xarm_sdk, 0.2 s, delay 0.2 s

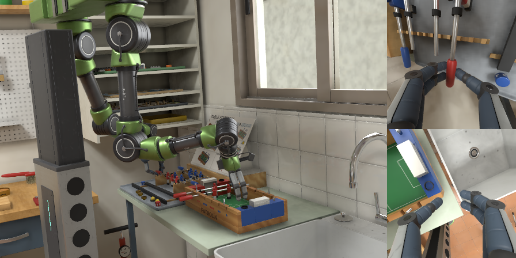R 329 -453 157, 13 -17 -98, -49 -87 8, 33, tips 0 -26 145, 12 24 146, -12 25 146. L 553 422 62, 44 -7 -90, -89 13 -45, 12, tips 0 14 144, 12 -15 146, -12 -15 146. Base. Camera -653 -1521 589, 60 79 -13, 79 -61 -7
right.set_servo_cartesian([328.7, -453.2, 157.3, 175.1, -10.9, -28.6])
right.set_gripper_position(222)
right.move_thumb(0.0, -25.6, 145.4)
right.move_index(11.5, 24.4, 146.4)
right.move_middle(-11.5, 24.5, 146.3)
left.set_servo_cartesian([552.7, 422.3, 62.4, -153.5, -0.1, -98.3])
left.set_gripper_position(79)
left.move_thumb(0.0, 13.7, 144.1)
left.move_index(11.5, -15.1, 146.3)
left.move_middle(-11.5, -15.2, 146.1)
base.move(0.0, 0.0, 0.0)

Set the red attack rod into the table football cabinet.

right.set_servo_cartesian([328.5, -453.3, 157.2, 175.2, -10.9, -28.6])
right.set_gripper_position(221)
right.move_thumb(0.0, -25.1, 145.6)
right.move_index(11.5, 24.5, 146.3)
right.move_middle(-11.5, 24.3, 146.2)
left.set_servo_cartesian([551.8, 419.5, 88.6, -153.0, -0.2, -98.1])
left.set_gripper_position(0)
left.move_thumb(0.0, -7.3, 133.8)
left.move_index(11.5, 3.9, 138.3)
left.move_middle(-11.5, 2.8, 138.1)
base.move(-0.1, -0.1, 0.0)
